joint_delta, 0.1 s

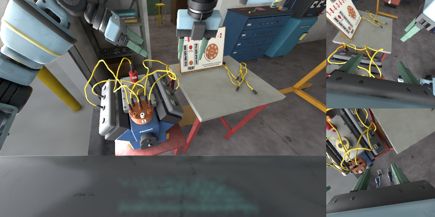R joints 138 21 -108 85 115 -85 63, 504 -96 1228, 17 -1 -99, -7 -100 0, 59. L joints 95 34 -55 88 101 -74 -22, 549 79 1240, 21 -74 -64, -96 -27 -1, 100. Torso joints 498. Base. Head 0 52. Camera 114 0 1416, 62 0 -79, 0 -100 0

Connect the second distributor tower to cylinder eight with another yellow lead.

R500501500501500500500500 L500500500501500500501500 B514469504
